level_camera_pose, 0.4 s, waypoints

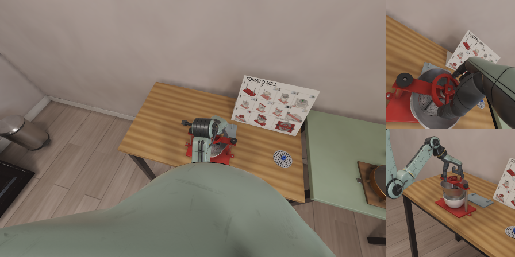R 100 733 413, 4 100 -3, 57 0 82, 61, tips 20 4 149, 20 115 151, 8 54 76, -14 51 67. Camera 941, 0 85 52, 100 0 0
R525683353504600497557500582061t500500500i500500500m500500500r500500500

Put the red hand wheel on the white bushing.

R525684353504600497557500582046t500505500i500494501r500500501
